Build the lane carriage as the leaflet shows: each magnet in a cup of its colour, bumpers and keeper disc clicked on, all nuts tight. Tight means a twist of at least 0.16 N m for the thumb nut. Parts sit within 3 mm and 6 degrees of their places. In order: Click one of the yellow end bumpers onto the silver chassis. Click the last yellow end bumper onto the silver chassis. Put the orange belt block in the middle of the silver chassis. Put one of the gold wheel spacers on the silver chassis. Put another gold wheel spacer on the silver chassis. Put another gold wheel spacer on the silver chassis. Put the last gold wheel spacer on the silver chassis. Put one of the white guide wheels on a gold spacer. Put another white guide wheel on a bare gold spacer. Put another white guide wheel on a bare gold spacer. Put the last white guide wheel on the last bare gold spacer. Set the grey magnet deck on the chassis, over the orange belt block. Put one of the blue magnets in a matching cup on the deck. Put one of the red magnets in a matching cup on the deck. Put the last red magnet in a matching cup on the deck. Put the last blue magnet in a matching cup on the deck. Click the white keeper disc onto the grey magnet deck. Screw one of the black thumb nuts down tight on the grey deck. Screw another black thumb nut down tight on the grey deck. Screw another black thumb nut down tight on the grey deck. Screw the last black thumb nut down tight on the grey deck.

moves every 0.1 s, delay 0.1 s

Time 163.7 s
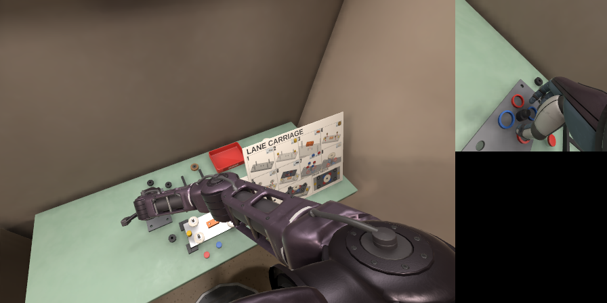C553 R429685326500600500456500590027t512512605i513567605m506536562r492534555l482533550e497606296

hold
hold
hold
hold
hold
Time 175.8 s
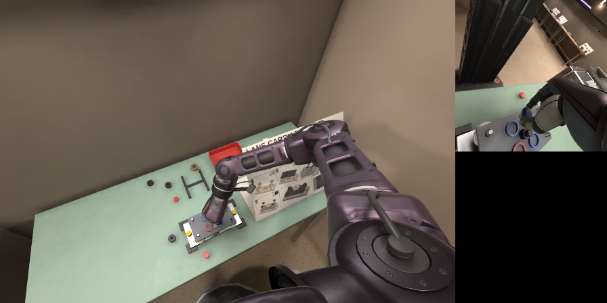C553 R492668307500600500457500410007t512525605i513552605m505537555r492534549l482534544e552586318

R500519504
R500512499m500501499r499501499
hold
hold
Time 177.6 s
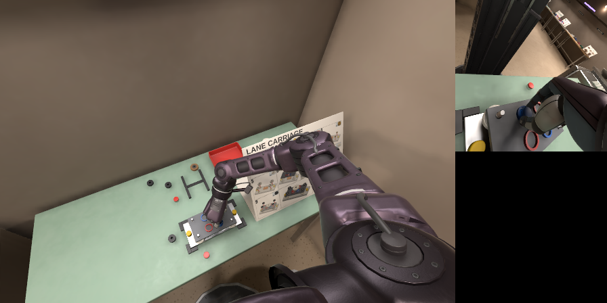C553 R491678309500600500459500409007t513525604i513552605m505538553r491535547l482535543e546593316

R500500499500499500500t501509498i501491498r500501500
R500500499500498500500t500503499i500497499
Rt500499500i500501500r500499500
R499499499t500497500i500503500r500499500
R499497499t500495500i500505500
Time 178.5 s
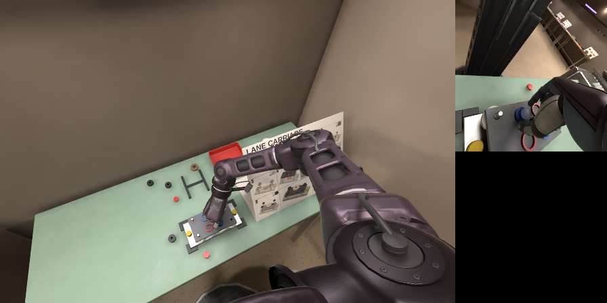C553 R491674309500600500460500408020t512517604i513562606m505537557r491534550l482534545e549590317

R487476470500512499500m500499504l500500503e511485504
R482485459500516499500e505491503
R481497454500517500500m500500502r500500501e498501500
R482513457499517501500r500500501l501500501
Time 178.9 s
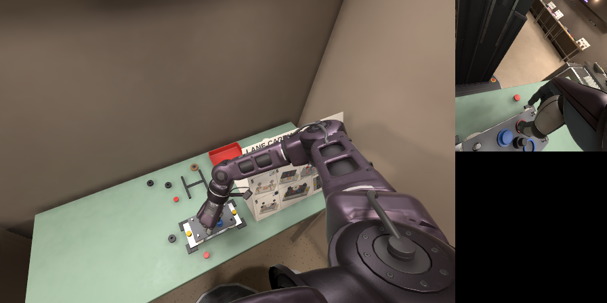C553 R487667299501600501448501415020t512517604i513562606m505536561r491534554l481533549e551586319

R485525464499516501500
R491534479500510500500
R496537491500505500500
R499533498
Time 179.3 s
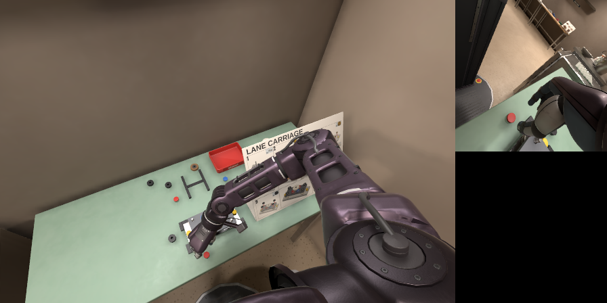C553 R481677285500600500431500427020t512517604i513562606m505537562r492534555l482533550e547595315

R500526500
R500519500
R500513500
R499507499
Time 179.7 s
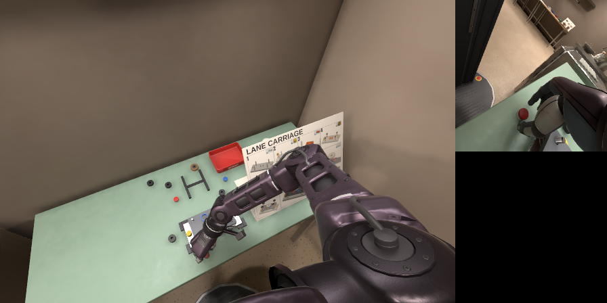C553 R482687285500600500431500428020t512517604i513562606m505537562r492534555l482533550e545600312

R499503499
hold
hold
hold
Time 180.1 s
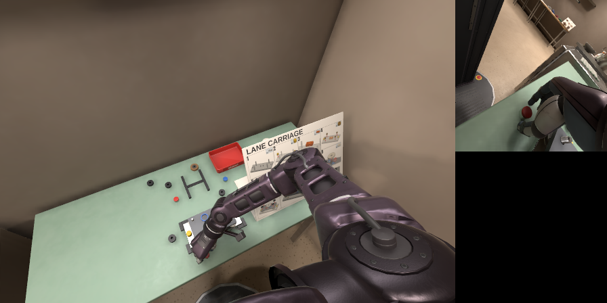C553 R481688285500600500431500428020t512517604i513562606m505537562r492534555l482533550e544601311

R500499499500499500500t501505500i500494500
R499499500
R499499500500499500500t500505500i500494500
Rt500504500i500494500
Rt500504500i500494500
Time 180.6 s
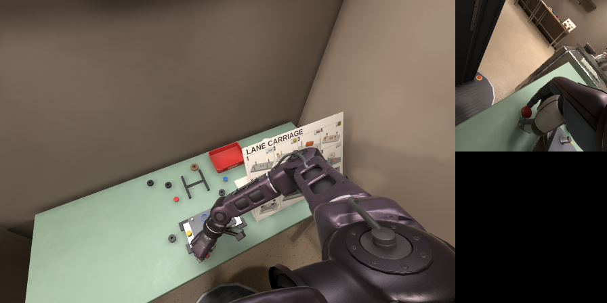C553 R481688285500600500432500427010t513523604i513555606m505537562r492534555l482533550e544601311

Rt500504500i501493500
Rt500501500i501496499
Rt500505498i501492497m500500499r500500499
Rt501511497i502489496m500500497r500500497l500500498
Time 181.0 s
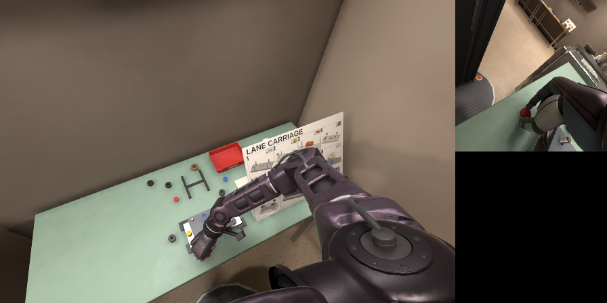C553 R481688285500600500432500427009t513523605i513551606m505537562r492534555l482533550e544601311

R499498499t501513496i501489496e498496503
R499484499t501514496i501489496m500500497
R499469499m500500497r500500498l501500498
R500459500500503500500i502488496r500500498
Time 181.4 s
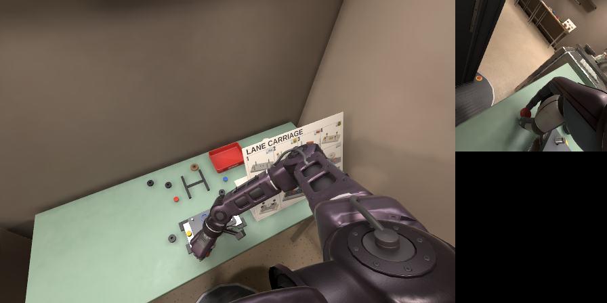C553 R481684285500600500432500427007t513524604i513551605m506537559r492534553l482533548e544599313

R500458500500507500500t501512497m500500497r500500498l501501498
R500466504500512500500
R500477508500517500500m500500498r500500498l500500498
R500486512500520500500m500500498r500500498l500500498
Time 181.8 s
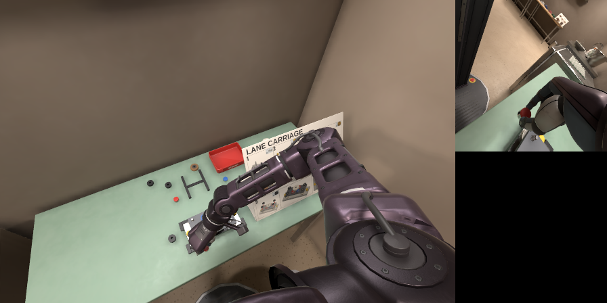C553 R482670287500600501424500436007t513524604i513551605m506537556r492534550l483534545e551590317

R500491515500521500500
R501495517500520500500
R501498518500520500500m500501498r500501499l500501499
R501499519500520500500
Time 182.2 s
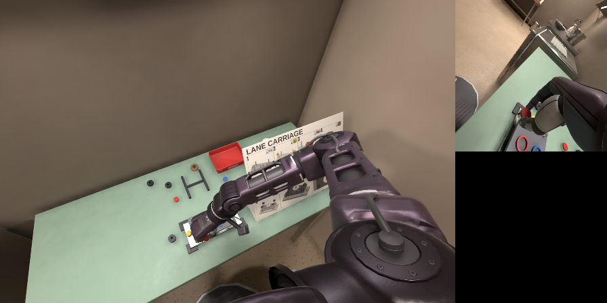C553 R482666293500600500408500460007t513524604i513551605m506537554r492534549l482534544e558590314

R501500519500521500500
R501502518500521500500
R501505517500520500500t502513496r500501499
R501510514501518500500
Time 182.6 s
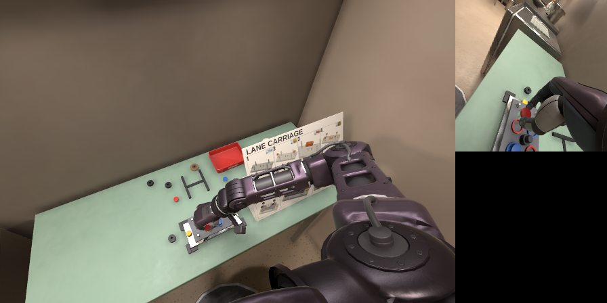C553 R482667301500600500401500488008t513524604i513551605m506538552r492535548l482535543e564593310

R500515511501516500500
R499519505501510500500
R499519501
R499513499
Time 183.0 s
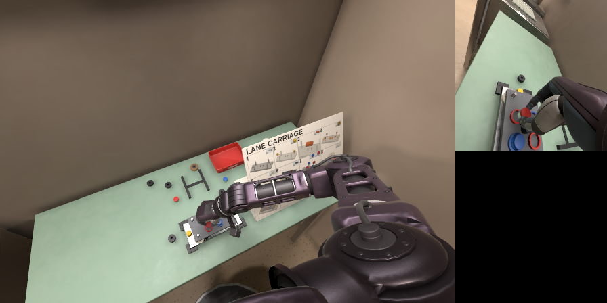C553 R483674305500600500400500506008t513524604i513551605m506538552r492535547l482535543e565600305

R499505499500500500500
hold
hold
Rt501512497r499501500
R498500500
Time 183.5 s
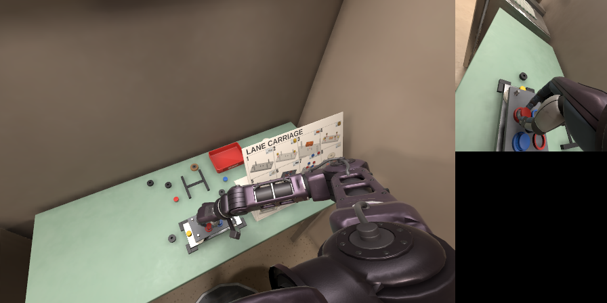C553 R483675305500600500400500506008t513524604i513551605m506538552r492535547l482535543e564600304

R497501500
R497502499
R499503499
R499504499
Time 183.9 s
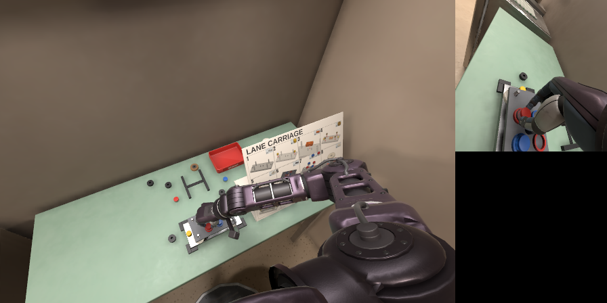C553 R482676305500600500400500506008t513524604i513551605m506538552r491536547l482535543e564601304

R499504499
R499504499
R499504499
hold
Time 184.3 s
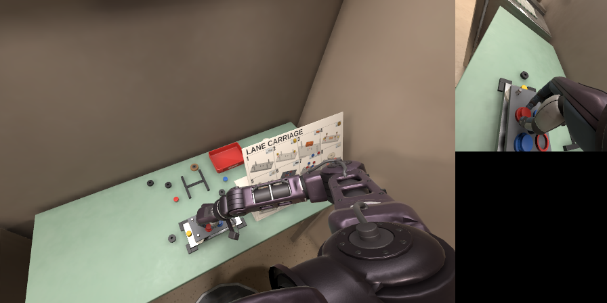C553 R482678305500600500400500506008t513524604i513551605m506538552r491536547l482535543e563602304

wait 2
Rt500506498i501494498
R500500500500499500500t500499500i500499500
Rt500498500i500502500
R500499500t500496500i499504500
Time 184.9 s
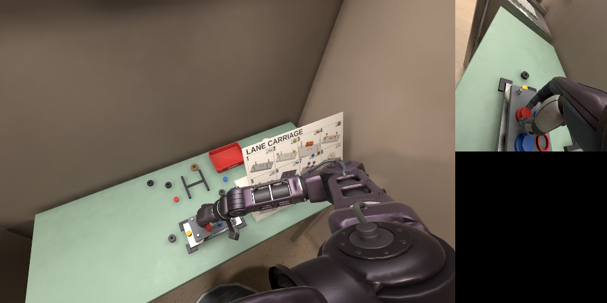C553 R482678305500600500400500506010t513522604i513552606m506538552r491536547l482535543e563602304

R499498499t500492500i500511500m500500502r500500501l500500501
R499494499t500494500m500497504r500500503l501498502
R499484499t500498500i500506500m500499505r500498505l500498504
R496475501500501500500i500501500m500500505r500499503l500499503
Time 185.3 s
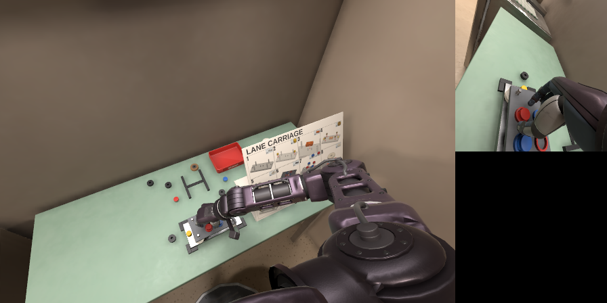C553 R482675305500600500400500505020t513516604i513562606m506536556r491535550l482533545e564600305

R485474512500503500500m500500505r500498503
R471478525500505500500m499500504r500499503l500500501
R461486533500505500500l500500501e467496519
R457494536500505500500m500500502l501500501
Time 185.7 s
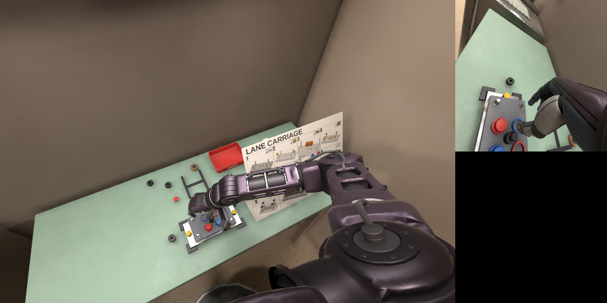C553 R474667312500600500401500510020t513517604i513562606m505536561r491534554l481533547e561598308

R457499537500505500500m500500501r500500502l501500501
R458502537501505500500r500500501l501500501
R460510535501505500500l500500501
R464521531501505500500l500500502
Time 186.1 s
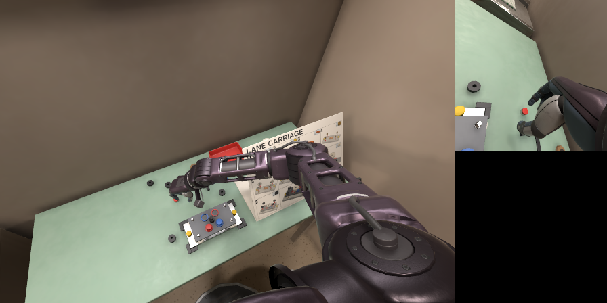C553 R456668328500600500402500518020t513517604i513562606m505536562r491534555l482533549e539598314

R473533522501504500500
R483539514501504500500
R493536506501503500500
R498529502501502500500
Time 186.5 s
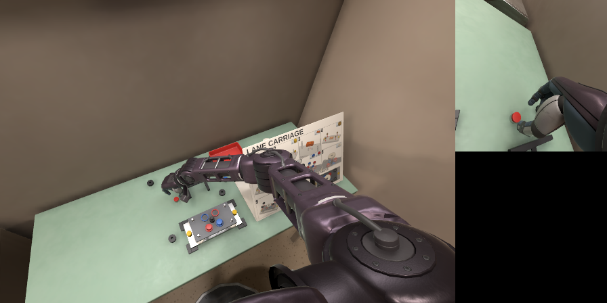C553 R448681335500600499403501523020t513517604i513562606m505536562r491534555l482533550e523603310

R500522499
R500516499
R500509499
hold
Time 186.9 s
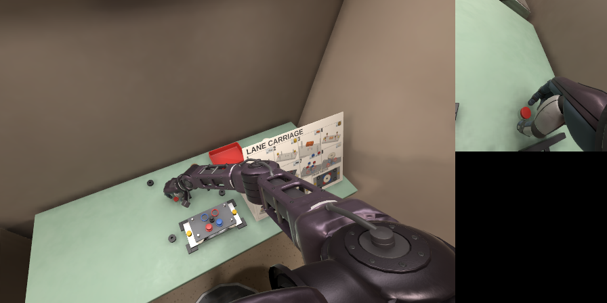C553 R448688335500600500403500523020t513517604i513562606m505536562r491534555l482533550e519606306

hold
hold
Rt500505500i500493500
R500500499500499500500
Ri500493499
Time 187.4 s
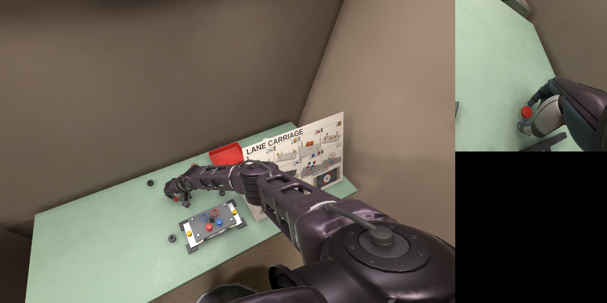C553 R448688335500600500403500523014t513520604i513557606m505536562r491534555l482533550e518606306

Rt499504500i500493499
Ri500494500
Rt500504500
Rt501502499i501498499
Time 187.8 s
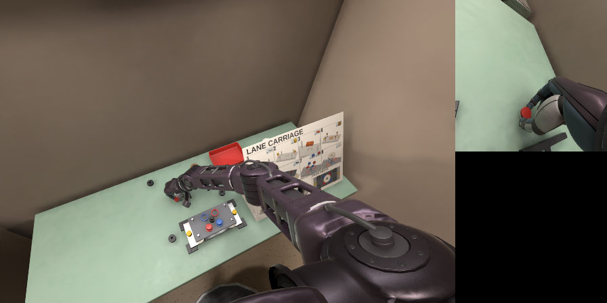C553 R448688335500600500403500523009t512523605i513552606m505536562r491534555l482533550e518606306

Rt501507498i501494497m500500499r500500499l500500499
Rt501511497i502489496m500500497r500500497l501500498
R499497499t501511497
R499484498t501512497m500500497l501500498e510489511
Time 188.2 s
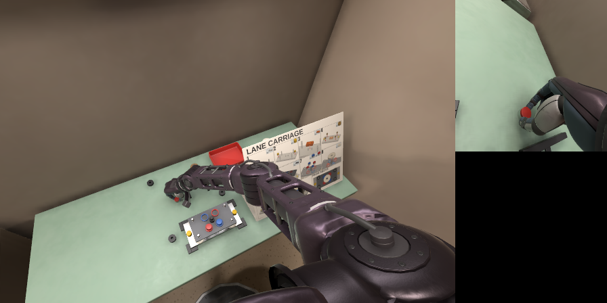C553 R448688335500600500403500523007t513524604i513551605m505536560r491534553l482533548e519606306

R501469498m500500497r500500498l501500498
R507456496r500500498
R516452492i501489496m500500497r500500498l500500498
R529460486
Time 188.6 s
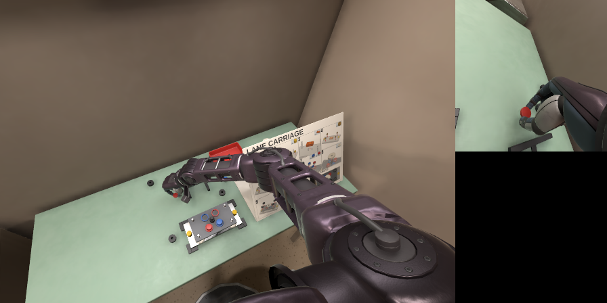C553 R451673334500600500403500523007t513524604i513551605m505537557r492533551l483533546e531599313

R541472480m500500498r500500498l500500498
R549487476m500500498r500501498
R552495475
R553501475499501500500
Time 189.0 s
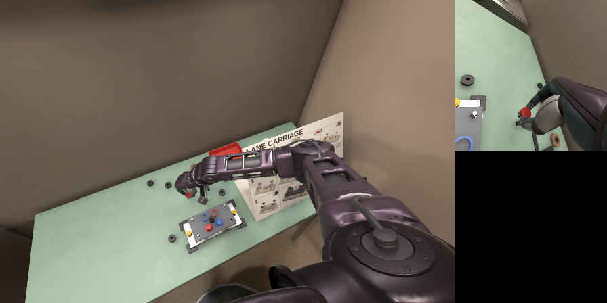C553 R466666327500600501403500523007t513524604i513551605m505537554r492534549l482533544e547596314

R550504477m500501499r500501499l500501499
R541511481
R528517486
R514521492
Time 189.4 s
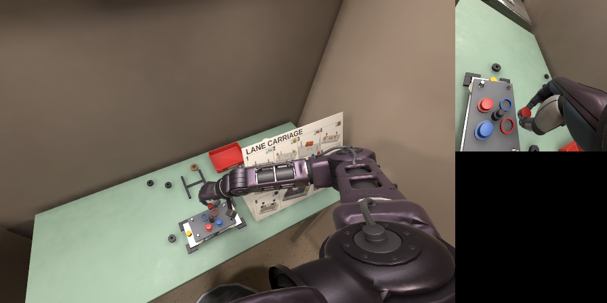C553 R484669320500600500403500524008t513524604i513551605m505538553r492535548l482534544e565595308

R505520497r500501499l500501499
R500512499
hold
hold
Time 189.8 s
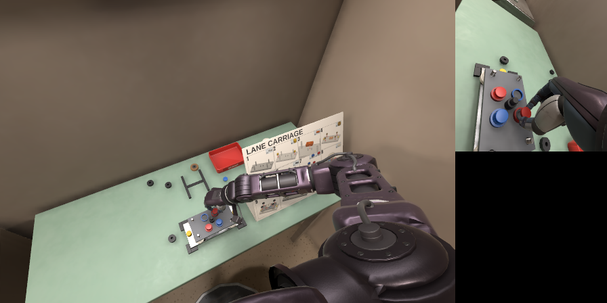C553 R487675318500600500403500524008t513524604i513551605m505538553r492536547l482535543e567597305

hold
R498500499
R497502500
R497503501
R498503500
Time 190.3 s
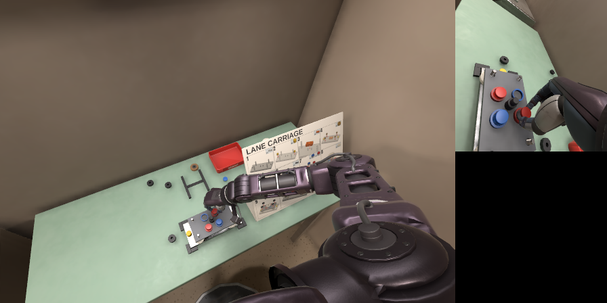C553 R487676319500600500403500524008t513524604i513551605m505538553r492536547l482535543e566598305

R500503499
R500504499
R500504499
R499504499
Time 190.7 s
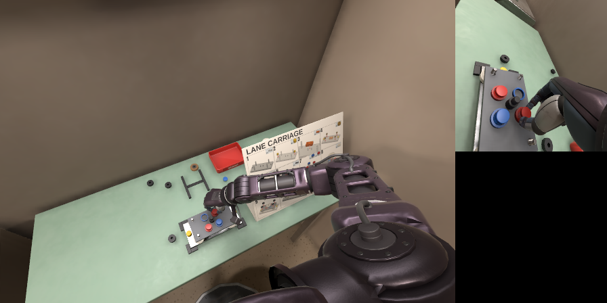C553 R487678319500600500403500524008t513524604i513551605m505538553r492536547l482535543e565599305

R499503499
hold
hold
R499501500500499500500t501509498i501492498
Rt500503499i500497499
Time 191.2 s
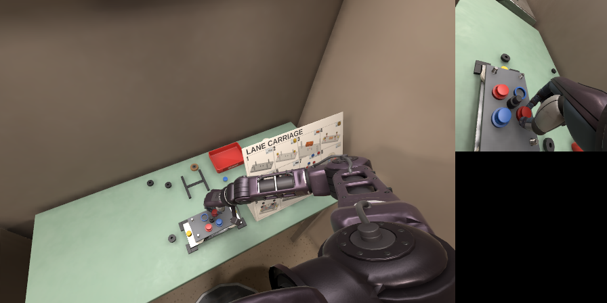C553 R487678319500600500403500524008t513524604i513551605m505538553r492536547l482535543e565599305

R499500499t500499500i500501500
R500499499t500497500i500503500
R500498500t500495500i500505500
R499494500t500493500i500509500m500500502r500500503l500499503
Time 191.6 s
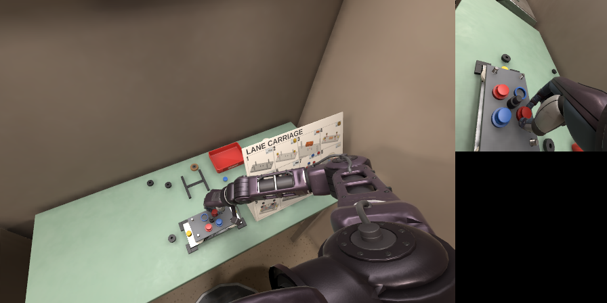C553 R487678318500600500403500523011t513521604i513554605m505538553r492536547l482535543e565599305

R499484499t500496500m500499506r500499503
R499473499501499500500i500504500m500498506r500500504l501498505
R500462502501493500500m500499506r500499504l500500503
R500455504500486500500m500500504r500500503l500500502
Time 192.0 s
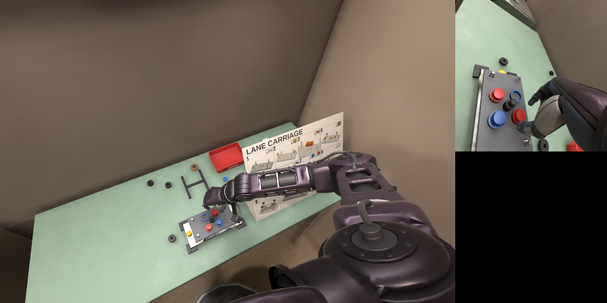C553 R487670319500600501402500522019t512517604i513561605m505536559r492535551l482533547e568593307

R500452508499481499500l500500501e501454525
R500453512499480499500r500500502l500500501
R500453515500480500500l500500501
R500454516500480500500
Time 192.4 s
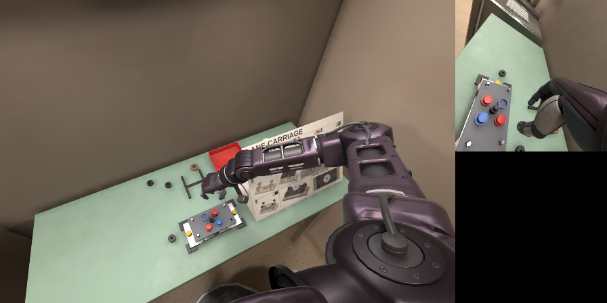C553 R487652323500600501400500497020t513516604i513561605m505536562r492535554l482534549e569577315

R500459514499482500500r500499501l501499501
R500466511499485500500
R499480506
R499492502500497500500
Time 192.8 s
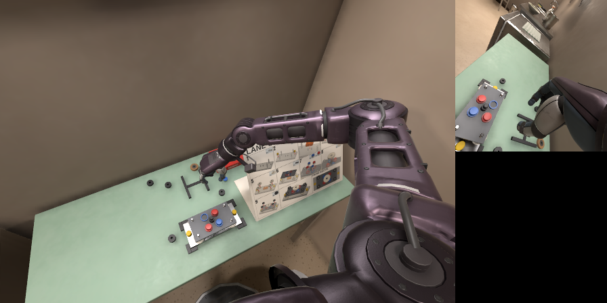C553 R487637328500600500403500474020t513516604i513561605m505536562r492534555l482533550e568570317

hold
hold
hold
B500496504
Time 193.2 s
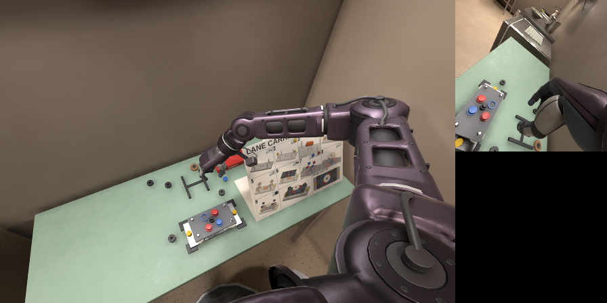C553 R487636328500600500404500473020t513516604i513561605m505536562r492534555l482533550e568570317

B499489512
B499481520
B499474527
B498467535
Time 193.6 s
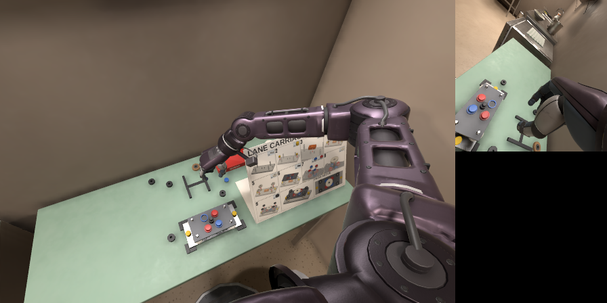C553 R488636329500600500404500473020t513516604i513561605m505536562r492534555l482533550e569570317

B498460542
B498455547
B499451552
B499447557
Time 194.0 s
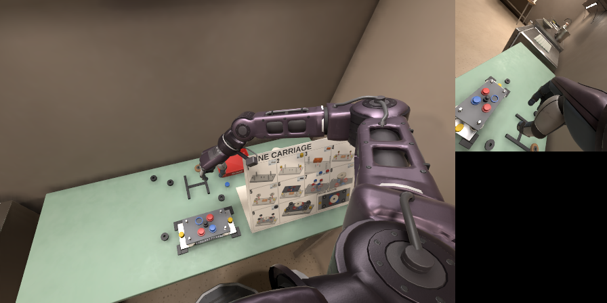C553 R488636329500600500404500473020t513516604i513561605m505536562r492534555l482533550e568570315

B499443560
B498442561
B498442562
B499443561
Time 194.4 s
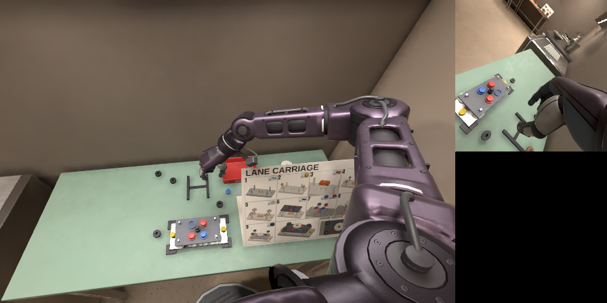C553 R487636328500600500404500473020t513516604i513561605m505536562r492534555l482533550e568570317

B499443560
B499446557
B499450553
B499455547
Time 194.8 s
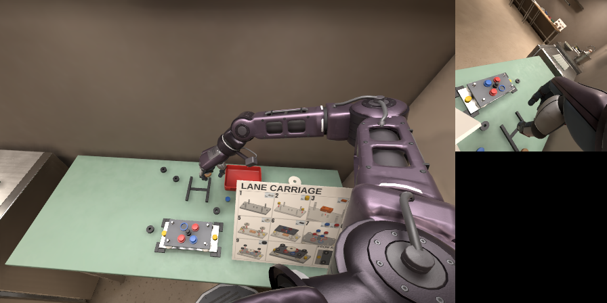C553 R487636328500600500404500473020t513516604i513561605m505536562r492534555l482533550e567570315

B498461542
B498466536
B499473529
B499480521
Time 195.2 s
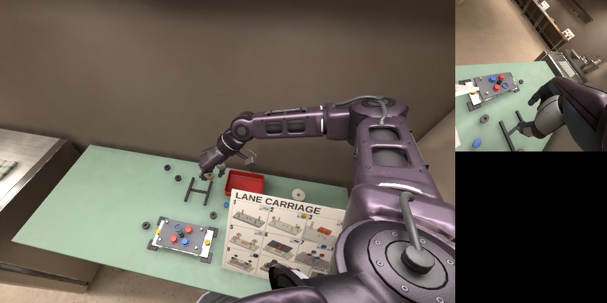C553 R487636328500600500404500473020t513516604i513561605m505536562r492534555l482533550e567570317

B499488513
hold
hold
hold
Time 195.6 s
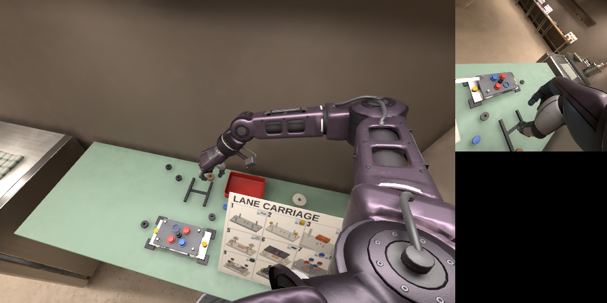C553 R487636328500600500404500473020t513516604i513561605m505536562r492534555l482533550e568570317

hold
hold
R505512499500498500500
R508526498500496500500
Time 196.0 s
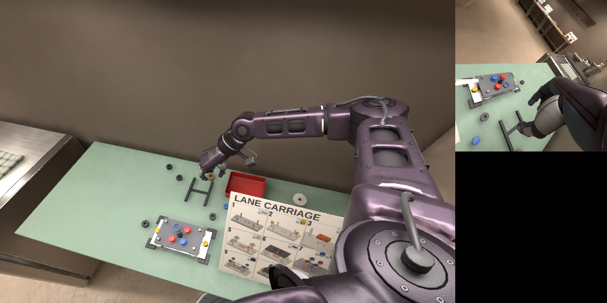C553 R488637328500600500404500472020t513516604i513561605m505536562r492534555l482533550e568571317

R511538498500495500500
R514545499500494500500
R515550499500494500500
R514551499500494500500
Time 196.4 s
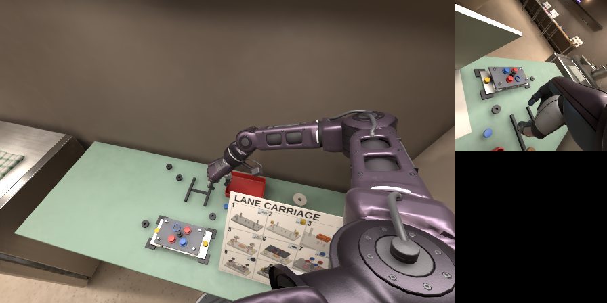C553 R493655328500600500406499465020t513516604i513561605m505536562r492534555l482533550e567580315

R512552498500493500500e488527494
R508550498501493500500e484527495
R505546499501495500500
R502541499501496500500
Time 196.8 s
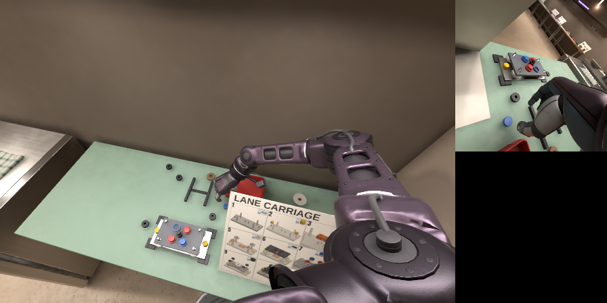C553 R497673328499600499410499457020t513516604i513561605m505536562r492534555l482533550e563588313

R501532499
R500525498
R499518499
R499513499
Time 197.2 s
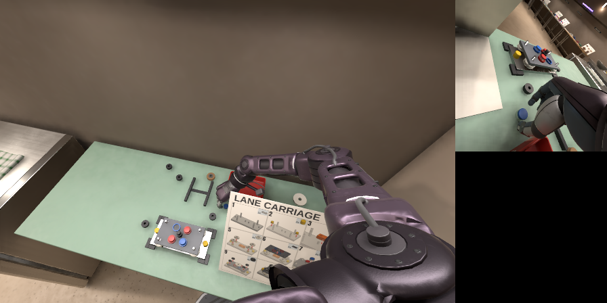C553 R497686328499600500411499455020t513516604i513561605m505536562r492534555l482533550e555599310

R499506499
R500502499
hold
hold
